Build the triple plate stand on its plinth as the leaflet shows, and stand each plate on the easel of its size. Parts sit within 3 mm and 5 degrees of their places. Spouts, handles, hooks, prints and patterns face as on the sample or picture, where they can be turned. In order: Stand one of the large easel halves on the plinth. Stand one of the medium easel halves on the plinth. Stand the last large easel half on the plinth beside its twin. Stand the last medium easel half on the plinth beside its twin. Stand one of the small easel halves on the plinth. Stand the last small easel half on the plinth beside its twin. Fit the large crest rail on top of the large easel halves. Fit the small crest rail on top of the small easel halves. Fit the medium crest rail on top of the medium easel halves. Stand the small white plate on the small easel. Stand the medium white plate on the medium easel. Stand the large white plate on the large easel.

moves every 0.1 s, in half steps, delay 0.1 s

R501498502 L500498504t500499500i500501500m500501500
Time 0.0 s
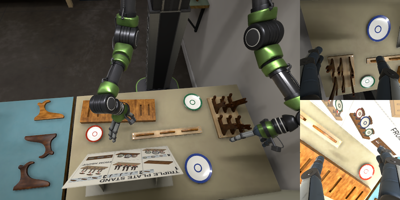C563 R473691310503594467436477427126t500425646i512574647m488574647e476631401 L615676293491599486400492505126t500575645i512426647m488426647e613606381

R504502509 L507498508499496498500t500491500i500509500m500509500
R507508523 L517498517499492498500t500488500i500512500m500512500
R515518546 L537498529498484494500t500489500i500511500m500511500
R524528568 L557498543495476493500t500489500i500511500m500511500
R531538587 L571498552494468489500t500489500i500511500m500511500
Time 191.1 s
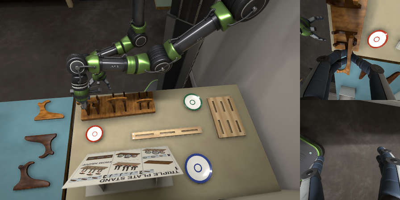C563 R417748400482594472404477482126t500425646i512574647m488574647e486674450 L425680340483598511512513401001t500508644i512490646m488490646e514640375

L501502497503502503500
L502502499
L503506501
L503508501
L504510500
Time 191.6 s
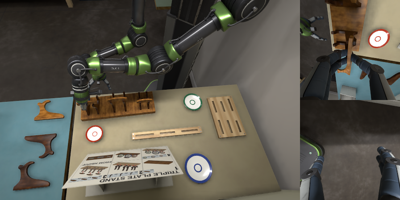C563 R417748400482594472404477482126t500425646i512574647m488574647e486674450 L425682339482598512510515402001t500508644i512490646m488490646e515640374

L504510500
L504510500
Lt500476486m500526485
hold
hold
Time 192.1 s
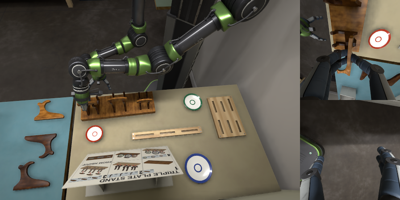C563 R417748400482594472404477482126t500425646i512574647m488574647e486674450 L425683339482598512510514402001t500508644i512490646m488491646e515641374

hold
hold
L503508501501500497500
L503516501
L504522500
L506522500
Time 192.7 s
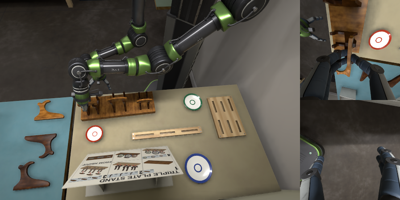C563 R417748400482594472404477482126t500425646i512574647m488574647e486674450 L425685339483598513510515402001t500508644i512490646m488491646e515641374

L508528499
L506522498
L506518498
L507520497499500498500
L506514498
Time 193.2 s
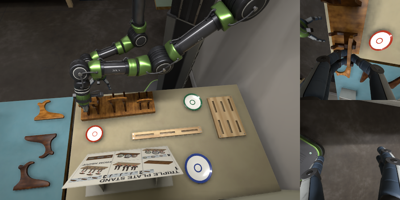C563 R417748400482594472404477482126t500425646i512574647m488574647e486674450 L425687339482598513510515402001t500508643i512490646m488490646e515641374

L504508499t500473483i500523488m500524488
L504502499
L502498499
hold
L503498501
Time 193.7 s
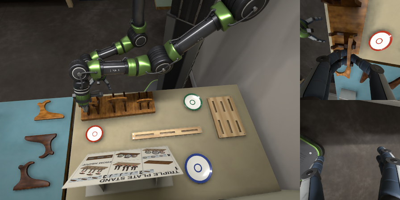C563 R417748400482594472404477482126t500425646i512574647m488574647e486674450 L425687339484598513511515402001t500508643i512490646m488490646e515641374

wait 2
R502484499498494505500t500504500i500496500m500496500 Lt500480489i500518492m500519491
R501468497496488512500t500511500i500489500m500489500 Lt500493497i500506498m500507498
R502448493492478524500t500508503i500494502m500494502 L504498499t500501500i500499500m500499500
R500436489488468537500t500501499i500499499m500499499 Lt500502500i500498500m500498500
R499428487485460544500t500502499i500497499m500497499 Lt500503500i500497500m500497500
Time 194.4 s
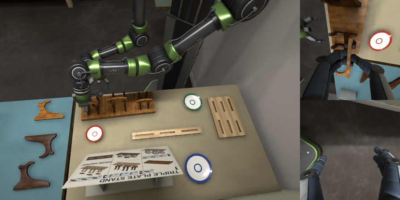C563 R416744400479593469407472478115t500433647i512566647m488566647e488674451 L425687339484598513511515402003t500509644i512489646m488489647e515641374

R499426485484454549500t500501498i500498499m500498499 Lt500504500i500497500m500497500
R497426486483452551500t500503499i500497499m500497499 Lt500507501i500494500m500494500
R497428486484452553500t500511502i500491502m500491502 Lt500507501i500495500
R497428486482452554500t500501500i500499500m500499500 Lt500505501i500497500m500497500
R496430484482450554500t500499500 L501494502t500503501
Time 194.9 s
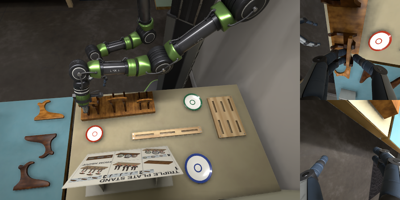C563 R415730396463579451431441458107t500437646i512562647m488562647e500673458 L425687339484598513511515402016t500516644i512482646m488483647e515641374

R495430482484450553500t500496499 L503480501
R497430480486448553500 L505462496
R498428473488448552500 L512442474
R501426468491446550500 L522428445
R501424459496444546500 L533422413
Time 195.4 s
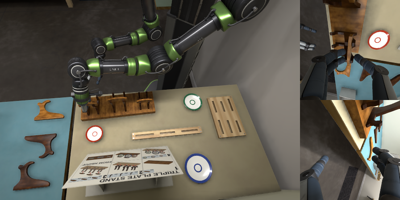C563 R414715392460558429474418448109t500436646i512562647m488562647e509671462 L425682338484598513511514402020t500519645i512481646m488482647e514640374

R502424450502440544500 L543424387
R504422438507438542500 L548428373
R506422431513438540500 L550432367
R509422422519440538500 L549434366
R512422414525440533500 L549436366
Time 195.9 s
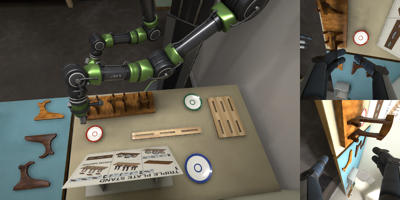C563 R414702383474548416517417447109t500436646i512562647m488562647e506672461 L432669320484598513511515402020t500519645i512481646m488482647e515636363

R516424406531442531500 L551438363
R518426401537444529500 L551440363
R520428394542446525500 L551440363
R523430391547448523500 L551440365
R525432386551450521500 L550442372
